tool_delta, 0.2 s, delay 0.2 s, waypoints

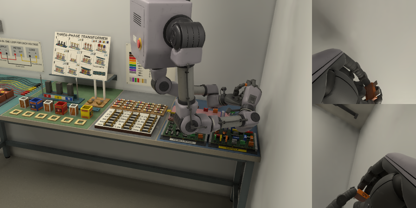R 475 540 1403, 19 -4 98, 24 -97 -9, 20, tips 15 29 124, 22 64 126, 5 65 125, -11 40 66, -27 37 60. L 475 549 1407, 18 -87 -45, -87 -36 35, 13, tips 14 -26 124, 22 -64 126, 5 -44 66, -12 -42 59, -27 -39 53. Base. Camera 844, 1 42 91, 100 -3 0

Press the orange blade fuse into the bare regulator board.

R501500500500500500494t500504500i500495500m500496500r500500500l500500499 L500500500501499501487t500496499i500505499m500500500r500500499l500500500 B500499500
